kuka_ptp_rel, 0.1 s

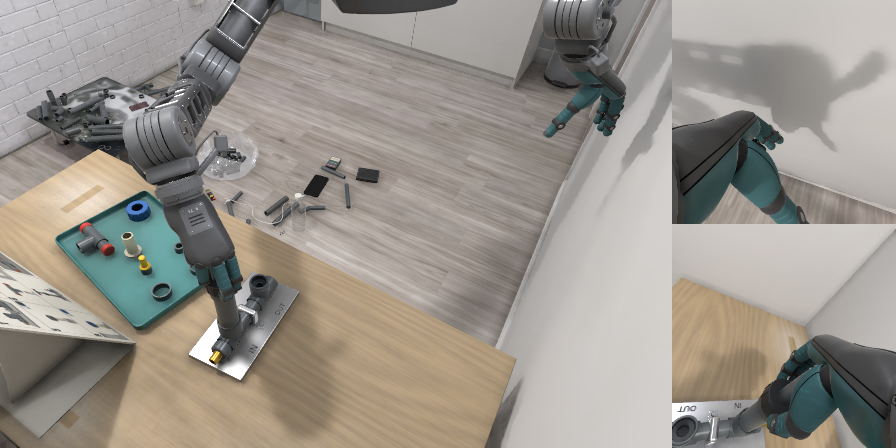R joints 29 42 2 74 53 -75 -27, 610 -520 194, 0 0 -100, 97 25 0, 40, tips 15 19 124, 24 74 125, 6 75 125, -10 40 59. L joints 114 16 -119 85 98 -100 145, 556 128 317, -3 -6 -100, -8 -100 6, 96, tips 15 12 123, 21 -106 124, 4 -106 125, -13 -107 122. Torso joints 385. Base. Camera 1077 -514 766, -66 25 -71, 31 95 5

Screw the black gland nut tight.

R: PTP_REL {A1 -1.00, A2 -1.36, A3 -0.43, A4 3.15, A5 -9.08, A6 -1.03, A7 13.83}
R: GRIP(24.8)
L: PTP_REL {A1 -0.01, A2 -0.01, A3 0.02, A4 0.06, A5 0.03, A6 0.00, A7 0.07}
